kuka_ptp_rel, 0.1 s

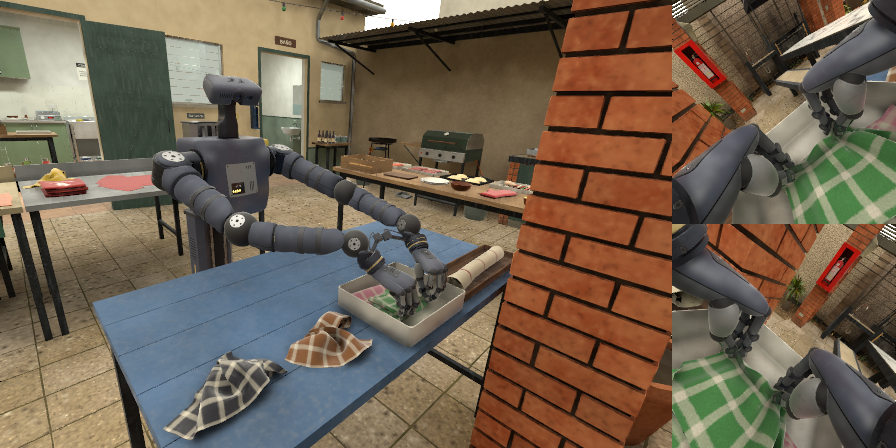R joints 67 -1 -56 38 30 -44 33, 790 1 36, 21 13 -97, 96 14 22, 0, tips 16 39 125, 22 52 126, 4 53 125, -12 43 120, -27 49 109. L joints 73 10 -69 30 81 -35 -12, 806 99 35, 17 -19 -97, -90 37 -23, 0, tips 15 -37 125, 21 -51 126, 3 -51 123, -13 -47 122, -28 -49 110. Torso joints 623. Base. Camera 1105 -740 529, -57 75 -32, 79 62 4

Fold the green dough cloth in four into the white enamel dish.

R: PTP_REL {A1 -0.02, A2 -0.08, A3 -0.02, A4 -0.14, A5 -0.06, A6 0.11, A7 0.02}
L: PTP_REL {A1 -0.08, A2 0.22, A3 -0.07, A4 0.38, A5 -0.11, A6 0.03, A7 0.24}
